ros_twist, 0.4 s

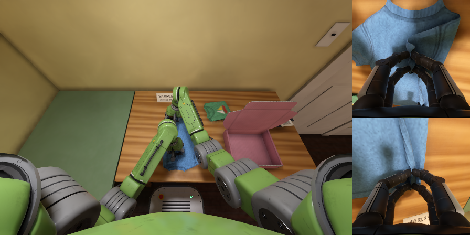R 551 38 21, 0 24 -97, 0 97 24, 0, tips 18 -6 146, 18 8 147, -18 7 147, -18 -8 147. L 349 -1 25, 0 -15 -99, 0 99 -15, 0, tips 18 5 147, 18 -10 147, -18 -8 147, -18 7 148. Base. Head 0 57. Camera 102 0 756, 54 0 -84, 0 -100 0

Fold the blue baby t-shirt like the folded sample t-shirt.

right_twist: {linear: {x: 0.001, y: -0.004, z: 0.000}, angular: {x: -0.08, y: -0.01, z: 0.00}}
right_gripper: {position: 0.025}
right_thumb: {thumb_x: 0.000, thumb_y: -0.108, thumb_z: 0.042}
right_index: {index_x: 0.000, index_y: 0.135, index_z: 0.067}
right_middle: {middle_x: 0.000, middle_y: 0.136, middle_z: 0.069}
right_ring: {ring_x: 0.000, ring_y: -0.128, ring_z: 0.065}
left_twist: {linear: {x: 0.001, y: -0.007, z: -0.001}, angular: {x: 0.02, y: 0.00, z: 0.00}}
left_gripper: {position: 0.025}
left_thumb: {thumb_x: 0.000, thumb_y: 0.115, thumb_z: 0.044}
left_index: {index_x: 0.000, index_y: -0.128, index_z: 0.065}
left_middle: {middle_x: 0.000, middle_y: -0.132, middle_z: 0.067}
left_ring: {ring_x: 0.000, ring_y: 0.138, ring_z: 0.069}
cmd_vel: {linear: {x: 0.000, y: 0.000}, angular: {z: 0.000}}
head: {pan: 0.00, tilt: 0.00}
